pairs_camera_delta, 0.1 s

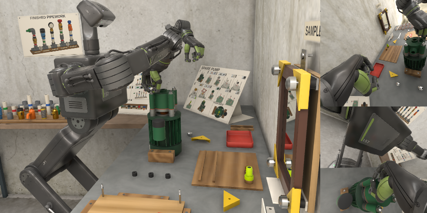R -32 -50 1108, 5 97 25, -64 -16 75, 1, tips 18 35 105, 19 59 108, 6 43 71, -9 40 63, -21 39 57. L 151 -206 1360, -4 100 1, -56 -3 83, 8, tips 18 -30 106, 18 -64 108, 6 -44 74, -10 -40 66, -22 -39 60. Base. Camera 487, -5 -97 -25

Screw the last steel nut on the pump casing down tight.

R: position x=+1 y=+0 z=-2 rotation rx=+1.4 ry=+29.5 rz=+7.7 grip=-1 thumb thumb_x=+1 thumb_y=+6 thumb_z=-2 index index_x=+1 index_y=-8 index_z=-4 middle middle_x=+0 middle_y=+0 middle_z=-2 ring ring_x=+0 ring_y=+0 ring_z=-2 little little_x=+1 little_y=+1 little_z=-1 | L: position x=+0 y=+0 z=+0 grip=+1 thumb thumb_x=+0 thumb_y=+0 thumb_z=+0 index index_x=+0 index_y=+0 index_z=+0 middle middle_x=+0 middle_y=+0 middle_z=+0 ring ring_x=+0 ring_y=+0 ring_z=+0 little little_x=+0 little_y=+0 little_z=+0 | base forward=+0 left=+0 turn_left=+0.0
